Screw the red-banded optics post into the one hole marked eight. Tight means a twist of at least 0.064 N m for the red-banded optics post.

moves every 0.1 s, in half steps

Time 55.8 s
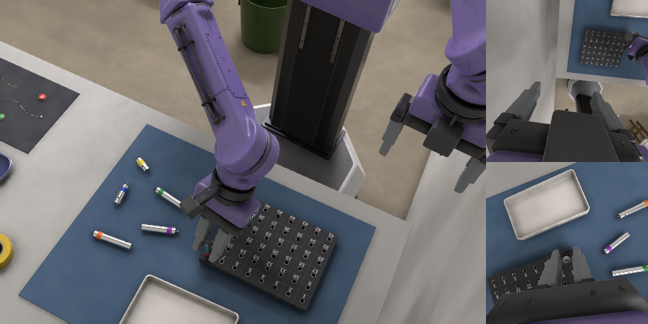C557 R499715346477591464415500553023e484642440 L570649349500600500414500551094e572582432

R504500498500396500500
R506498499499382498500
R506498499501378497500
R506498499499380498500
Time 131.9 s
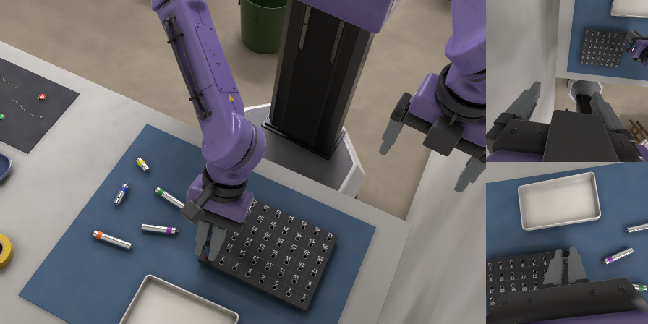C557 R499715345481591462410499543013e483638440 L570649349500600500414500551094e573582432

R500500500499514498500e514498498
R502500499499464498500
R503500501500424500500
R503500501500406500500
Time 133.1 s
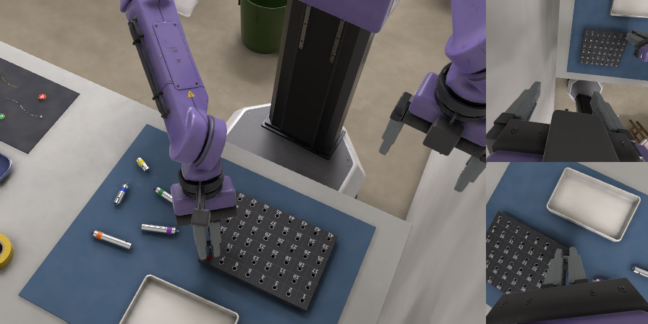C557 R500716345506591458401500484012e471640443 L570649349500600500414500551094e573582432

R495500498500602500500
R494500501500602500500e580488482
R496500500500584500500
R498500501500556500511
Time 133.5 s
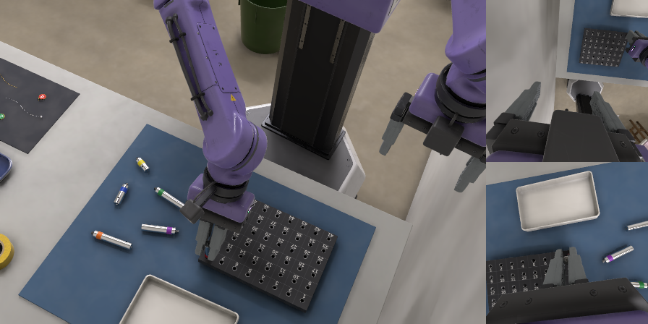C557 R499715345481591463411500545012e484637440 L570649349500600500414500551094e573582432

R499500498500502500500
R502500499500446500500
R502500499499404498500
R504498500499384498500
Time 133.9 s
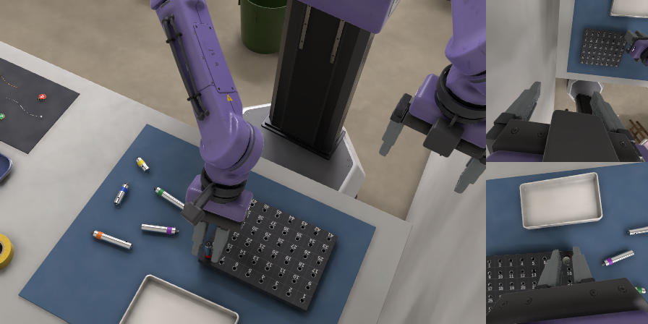C557 R499716345489591460403499525023e479637441 L570649349500600500414500551094e573582432

R507498501499380498500
R507500501499382498500
R505500502499394498500
R503500501499416498500
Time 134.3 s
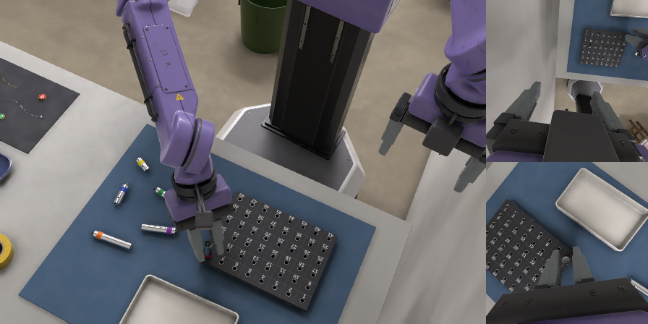C557 R500715345519591463412500453023e469644444 L569649349500600500414500551094e573582432

R503500501499444498477
R503500501499470498500
hold
hold
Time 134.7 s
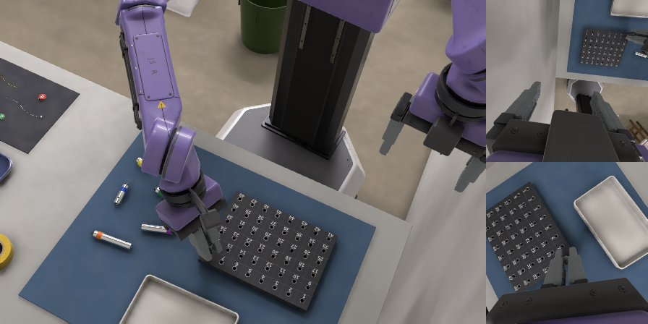C557 R501715345529591469427500432012e471648443 L570649349500600500414500551094e573582432

hold
hold
hold
R499500498500488500511
R500500500500476500500
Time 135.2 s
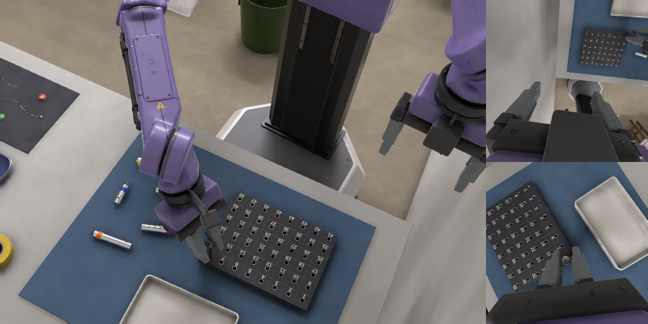C557 R500715345530591471430500429023e472648443 L569649349500600500414500551094e573582432

R500500500500472500500
R500500500500482500486
R500498500500518500500
R497500499498556501500
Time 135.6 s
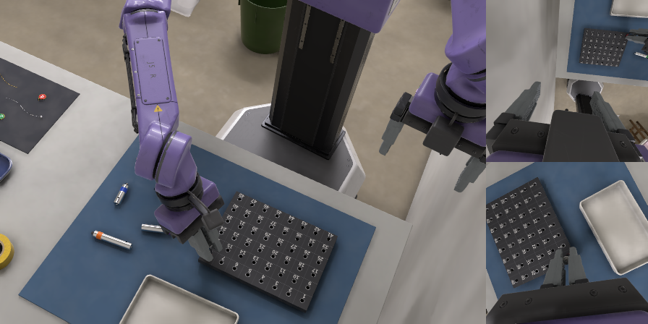C557 R501715345530591471431500428013e474650442 L570649349500600500414500551094e573582432

R494500496498588501500
R494500496500602500500
R494500496502608499495e521442499
R494500496500612500500
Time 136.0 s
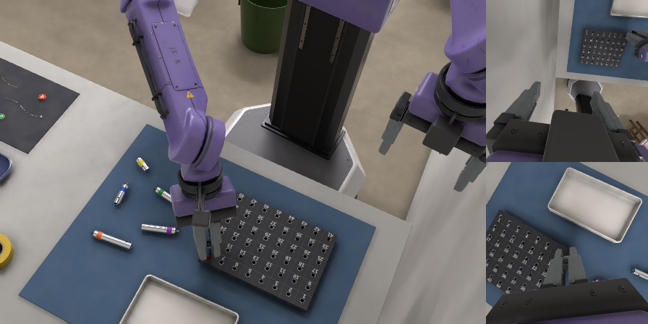C557 R500715345506591459401500484013e470641444 L570649349500600500414500551094e573582432

R493500499500614500500
R494500501500614500500
R495500503500594500500
R496500502500564500511
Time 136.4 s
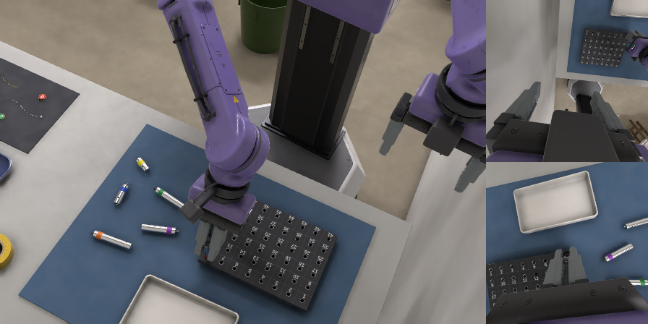C557 R499715345479591463412500548013e484637440 L570649349500600500414500551094e573582432

R498500501500514500500
R502500499500466500500
R503500501500428500500
R504498500499410498500
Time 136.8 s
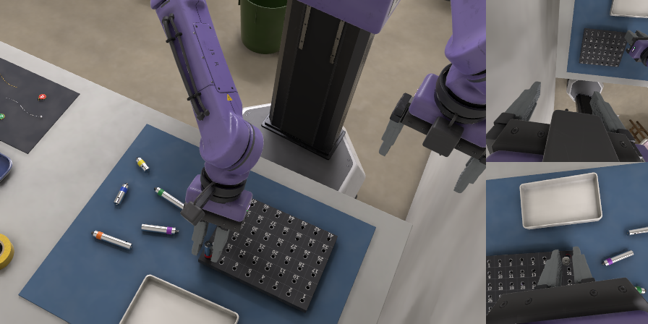C557 R499715345488591460404499527024e481637441 L569649349500600500414500551094e573582432

R504498500499402498500
R506500499499404498500
R504500500499420498500
R503500501499444498477
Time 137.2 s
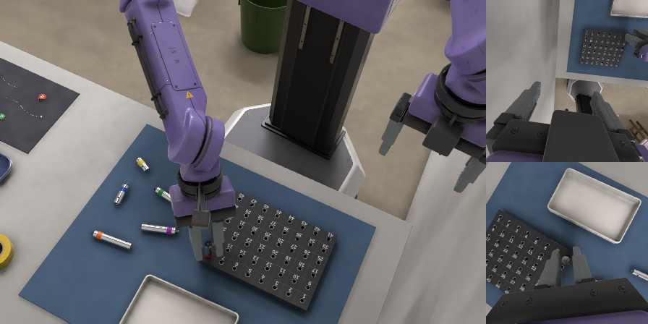C557 R500715345512591460404500471024e470640444 L569649349500600500414500551094e573582432

R500500500499492498500
R497500499500538500500
R495500498500572500500
R495502498500590500500e553468486
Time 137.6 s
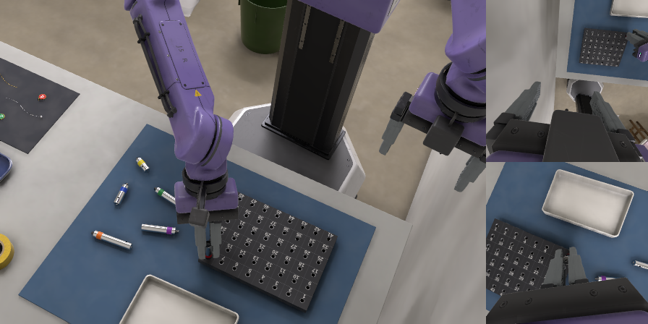C557 R500715345502591458400500495012e471639443 L570649349500600500414500551094e573582432

R494502501500598500500
R494502501500598500500
R496500502500580500500
R498500501500554500511
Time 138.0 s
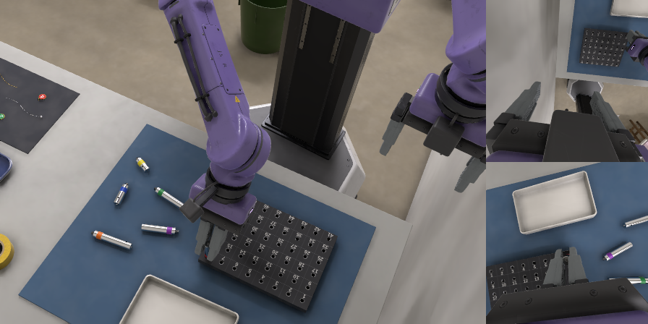C557 R499715345479591463413500549013e484637440 L570650349500600500414500551094e573582432

R500500500500500500500
R502502499499448498500
R502500499499404498500
R504498500499384498500
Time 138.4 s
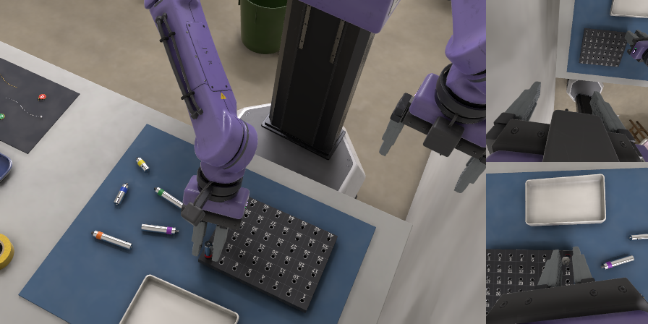C557 R499716345493591459401500516023e479637441 L570649349500600500414500551094e573582432

R506498499500378500500
R506498499499380498500
R504500500499398498500
R504500503499420498477
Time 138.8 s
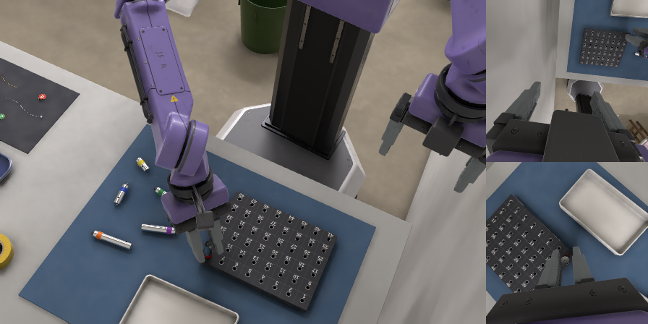C557 R500715345522591464415500448023e469644444 L569649349500600500414500551094e573582432

R504500503499450498500
hold
hold
hold
hold
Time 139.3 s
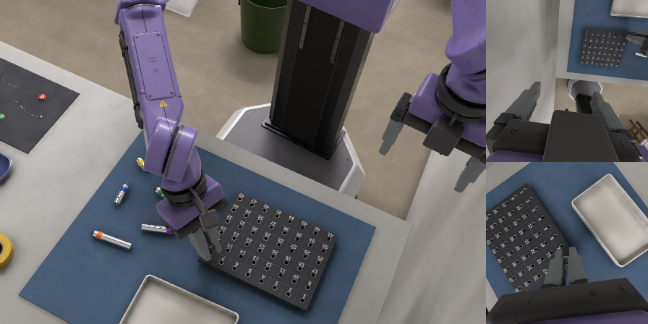C557 R501715345527591468424500435012e470647443 L570649349500600500414500551094e573582432

R498498496500524500500
R496498497500550500500
R496498495500574500500
R496500495500584500500
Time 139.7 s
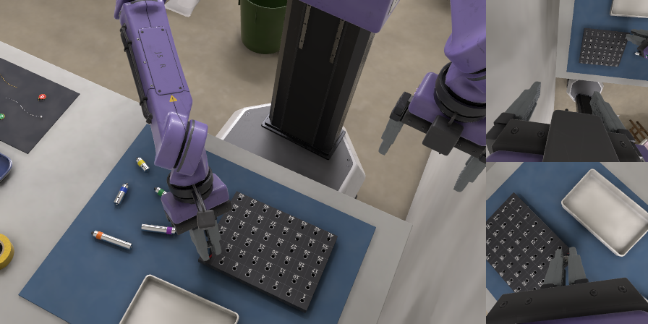C557 R500715345518591462410500457012e469644444 L569649349500600500414500551094e573582432

R494500496500590500500
R495500498500588500500
R496500500500572500500
R496500500500552500500
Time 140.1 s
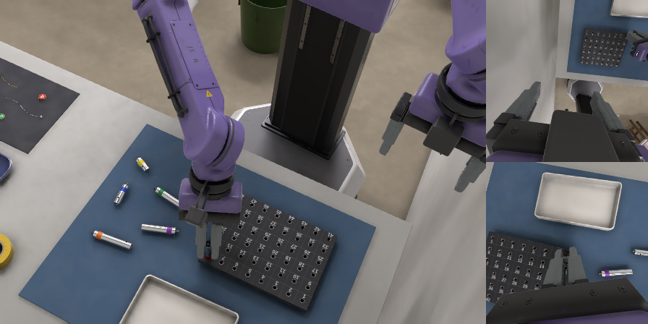C557 R500715345496591458400500509012e475638442 L570649349500600500414500551094e573582432

R497500499500528500500
hold
hold
hold
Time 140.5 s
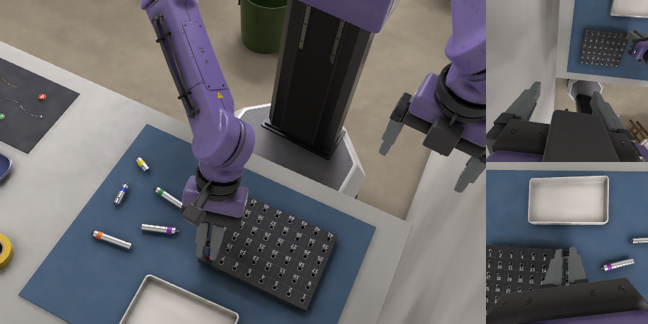C557 R499715345491591459402500521012e477637442 L570649349500600500414500551094e573582432

R497500499500500500530
hold
R500500500
hold
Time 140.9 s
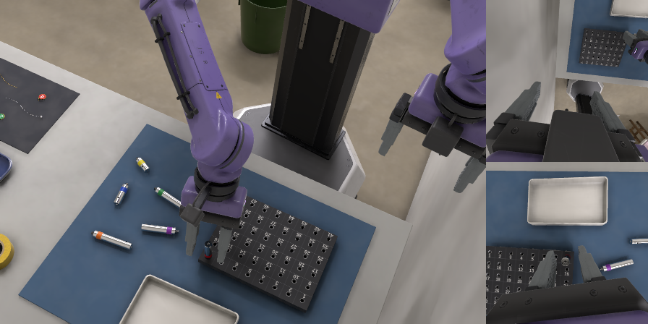C557 R499715345491591459402500521042e477637442 L569649349500600500414500551094e573582432

R503490505
R501470511
R500444522e482442518
R498420538
